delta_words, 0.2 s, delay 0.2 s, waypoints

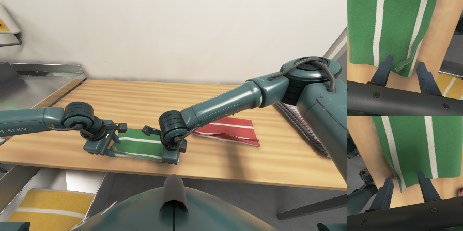R -8 425 235, -3 98 18, 13 -18 98, 46. L -236 423 263, 6 99 16, -13 16 -98, 46. Base. Head 0 43. Camera 1280, 0 68 73, 100 0 0

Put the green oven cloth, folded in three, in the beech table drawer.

R down 5 near 1 tipnear 2 cw 1 L down 5 near 1 tipnear 3 B500500500
